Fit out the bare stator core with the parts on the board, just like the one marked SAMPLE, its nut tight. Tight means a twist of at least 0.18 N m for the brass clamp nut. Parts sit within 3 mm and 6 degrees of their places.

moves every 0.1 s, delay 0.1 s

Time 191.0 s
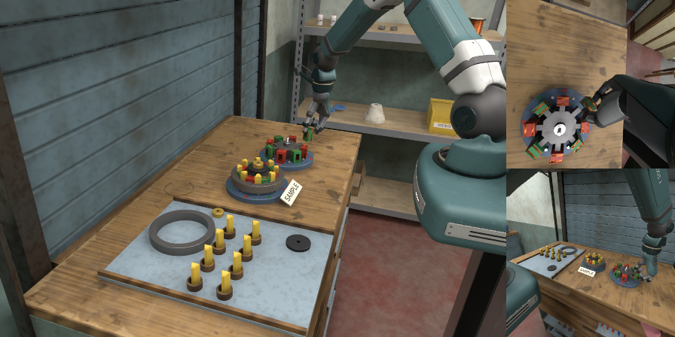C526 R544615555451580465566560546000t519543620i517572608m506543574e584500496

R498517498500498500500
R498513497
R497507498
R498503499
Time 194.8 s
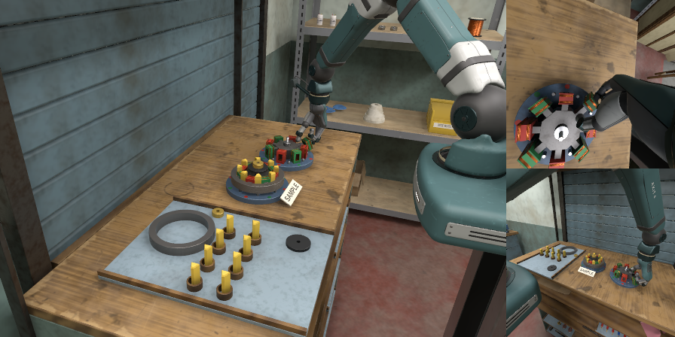C526 R543623553452580464564560547014t522527622i517570608m506543574e582503498

R504500501
R502500501
hold
hold
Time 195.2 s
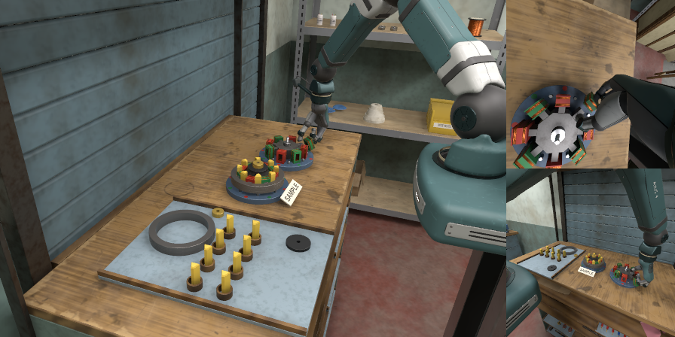C526 R544623554452580464564560547014t523527622i517570608m506543574e583503499

hold
R500498499t498495499
R499496499t495492492
R498495498t494492485
R497496498t495495486
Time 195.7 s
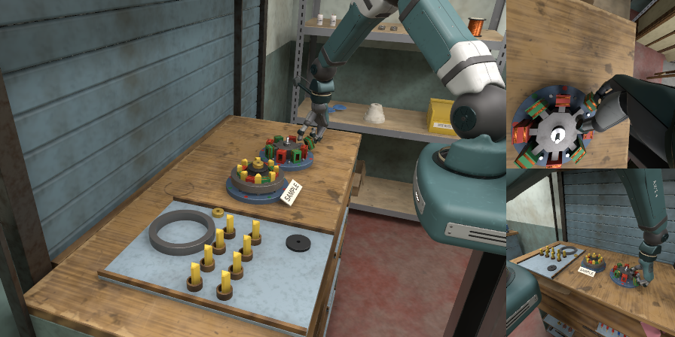C526 R544622553452580464564560547017t521524620i517570608m506543574e583503498

R496498498t498499491
R496499499t499503497
R498499499t501507499i501496499m500500499
Rt501511497i502491496m500500497
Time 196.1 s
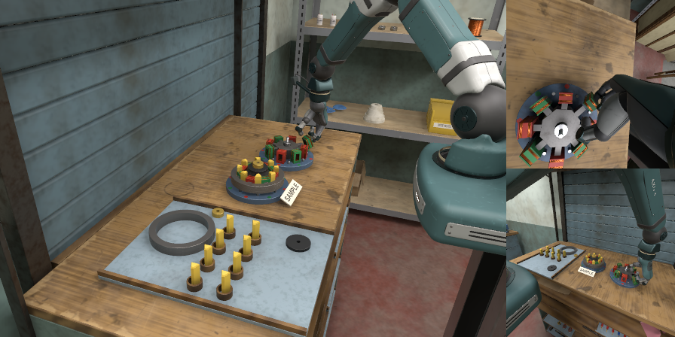C526 R542621553452580464564560547021t517521606i517570608m506543574e582502498

Rt501514496i502488495
Rt500499501i499503501m500500501
Ri498508503
Ri498511504
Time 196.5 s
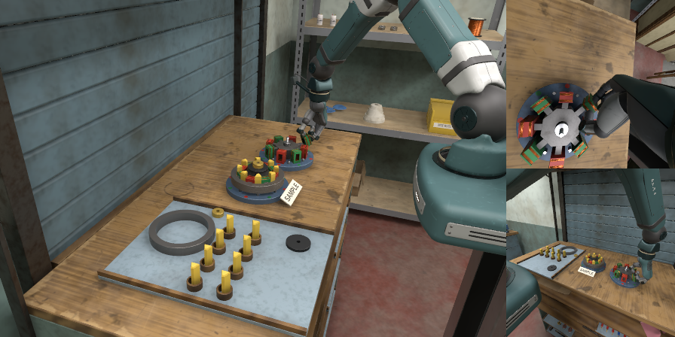C526 R542621553452580464564560547004t517533604i518561605m506543572e582502497

hold
Ri500503501m499497491
Ri500501500
Rm499497491
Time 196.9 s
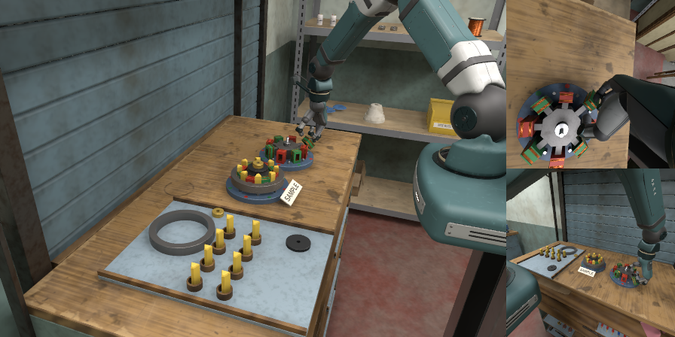C526 R542621553452580464564560547017t517525607i516572609m506543573e582502497

hold
hold
hold
hold
hold
